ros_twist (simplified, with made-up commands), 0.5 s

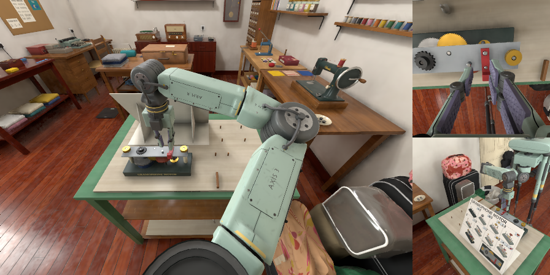R 656 69 931, 3 1 -100, -22 -98 -2, 26. Camera 239 -14 1316, 73 -12 -67, -16 -99 0

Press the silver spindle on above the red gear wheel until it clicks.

twist: {linear: {x: 0.116, y: 0.086, z: -0.004}, angular: {x: 0.05, y: -0.22, z: -0.66}}
gripper: {position: 0.026}
